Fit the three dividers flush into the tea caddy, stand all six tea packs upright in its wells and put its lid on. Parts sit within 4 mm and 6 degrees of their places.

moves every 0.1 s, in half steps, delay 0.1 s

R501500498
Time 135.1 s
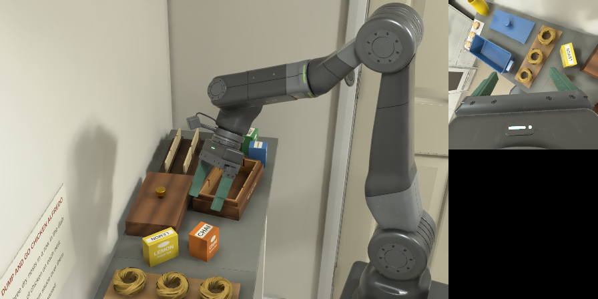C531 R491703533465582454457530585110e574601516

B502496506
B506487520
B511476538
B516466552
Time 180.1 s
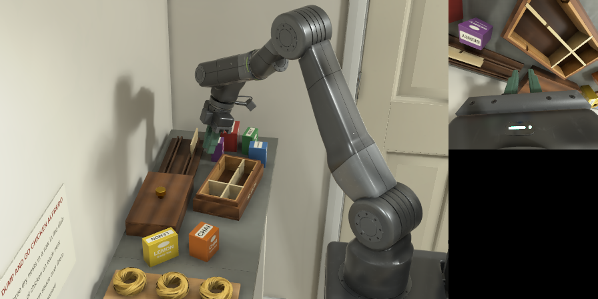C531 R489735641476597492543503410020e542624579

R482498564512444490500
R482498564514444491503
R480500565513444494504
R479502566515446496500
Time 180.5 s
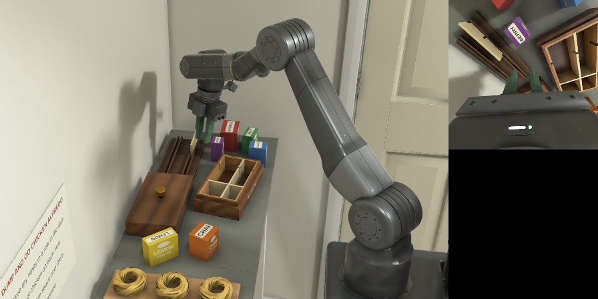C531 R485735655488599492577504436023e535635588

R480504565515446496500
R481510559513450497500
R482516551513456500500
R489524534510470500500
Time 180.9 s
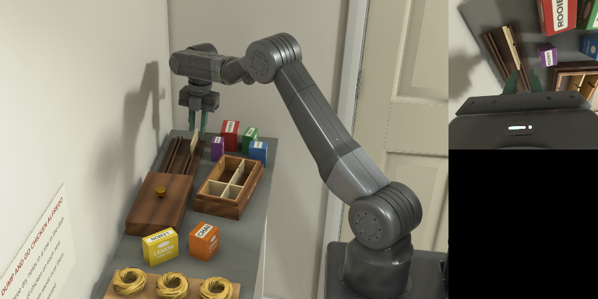C531 R481736669493600497596506471024e529646595

R495526517506486501500
R500516503
R502504499
hold
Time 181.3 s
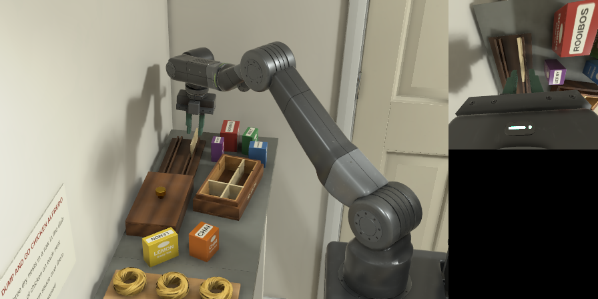C531 R479741674493600501599507485024e527652598

hold
R500510497
R499524498500498500500
R497536500
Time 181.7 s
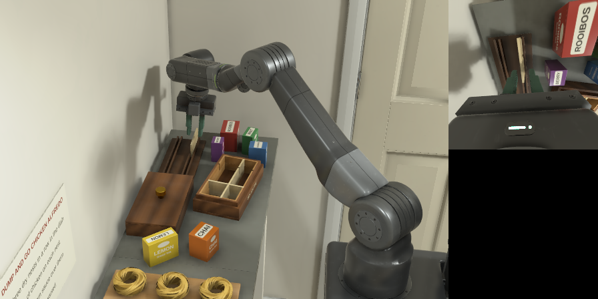C531 R479743674493600501599507485024e527652598

R497540500
R499536498
R499526498
R499512498
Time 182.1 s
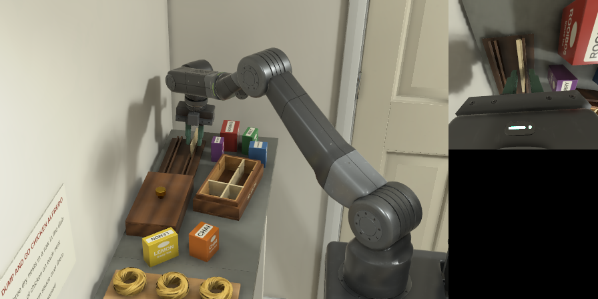C531 R478751675493600501599507486024e526656600

hold
hold
R503498497500500500476
hold
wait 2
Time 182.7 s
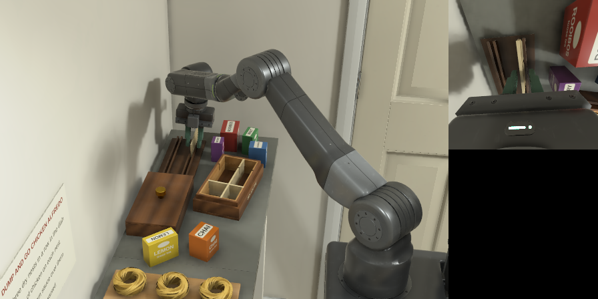C531 R478752675493600501599507486024e525657600

hold
hold
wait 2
R500478497
R502456496
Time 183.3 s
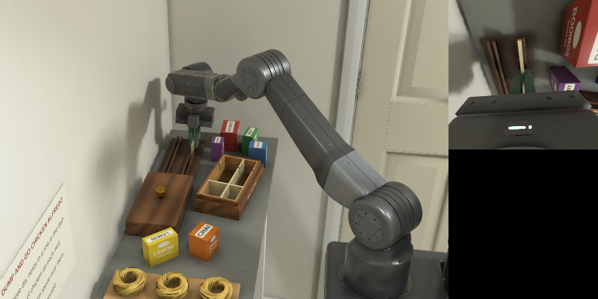C531 R478752675493600501599507486004e525657600

R503428495501504502500
R510414490500514500500
R520418476499532498500
R530436460499548498500
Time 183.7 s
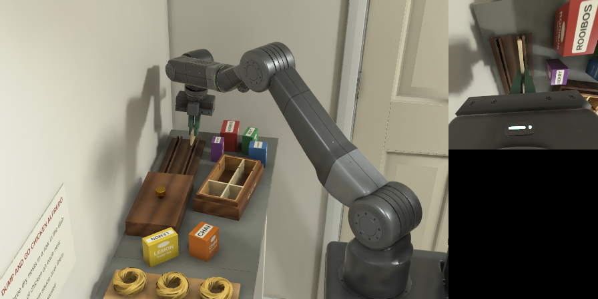C531 R478739674493600501598507482004e528650597

R533460452499558498500
R535480451497560497500
R536494453497560497500
R537496454497562497500
